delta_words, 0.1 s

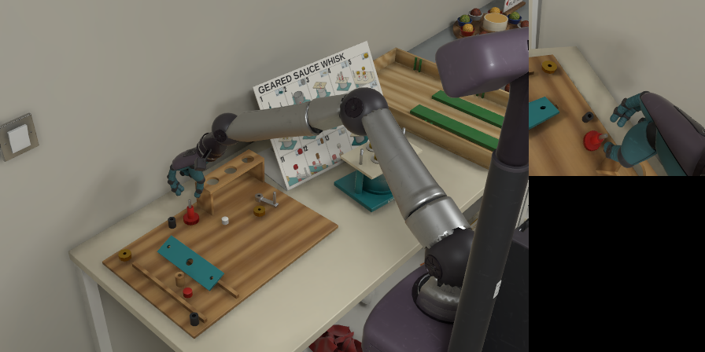R -207 1140 1395, 0 100 0, -94 0 35, 33, tips 15 23 124, 24 70 125, 6 70 125, -9 40 66, -21 39 60. Base. Camera 1248, -1 62 79, 100 1 0

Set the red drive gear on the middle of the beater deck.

R right 1 down 8 near 1 close 1t500502500i500501500m500500500r500500500l500500499 B500500500
